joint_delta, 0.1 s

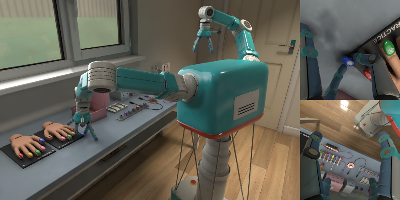R joints 126 68 -68 109 133 -106 -12, 328 -186 372, 0 0 -100, 0 100 0, 126, tips 0 -73 123, 72 0 123, 0 72 123, -72 0 123. L joints 50 109 -72 105 96 -53 -53, 366 598 21, 13 9 -99, -45 89 2, 22, tips 0 17 123, 90 0 114, 0 -18 123, -96 0 108. Torso joints 302. Base. Camera -557 834 560, 76 -53 -37, -57 -82 0

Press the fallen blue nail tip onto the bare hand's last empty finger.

L499500499498504502496499t500500500i504500496m500500500r500500500
